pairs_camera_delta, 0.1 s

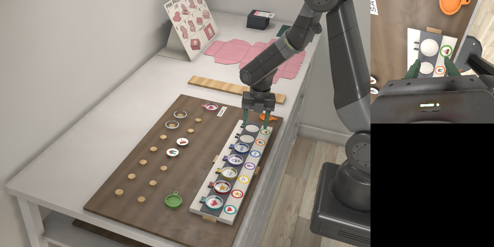R 250 3 1454, -2 83 56, 99 8 -9, 62. Base. Camera 886, 2 -83 -56

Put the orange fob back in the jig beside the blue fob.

position x=+22 y=-21 z=+33 rotation rx=+0.0 ry=+15.5 rz=+10.2 | base forward=+0 left=+0 turn_left=+0.0
